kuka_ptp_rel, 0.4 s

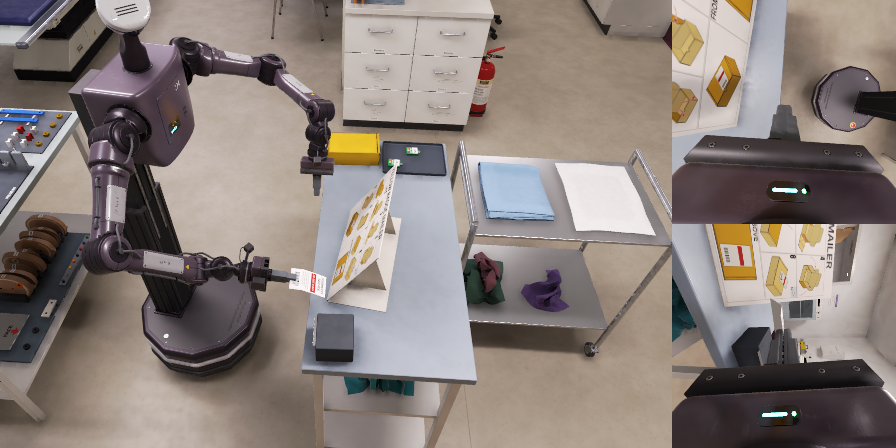R joints 26 62 -85 97 51 -11 -29, 548 -285 973, 98 15 -14, 14 2 99, 0. L joints 66 34 -74 80 -73 -6 46, 538 92 975, 4 -34 -94, -99 -12 0, 0. Torso joints 858. Base. Camera 843 -1148 2181, -13 67 -73, 98 20 1

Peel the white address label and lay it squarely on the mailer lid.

R: PTP_REL {A1 -1.84, A2 -9.81, A3 -3.30, A4 4.38, A5 8.50, A6 -6.32, A7 -13.78}
R: GRIP(0.2)
L: PTP_REL {A1 -0.02, A2 0.02, A3 0.00, A4 0.06, A5 0.02, A6 -0.03, A7 0.02}
L: GRIP(0.2)
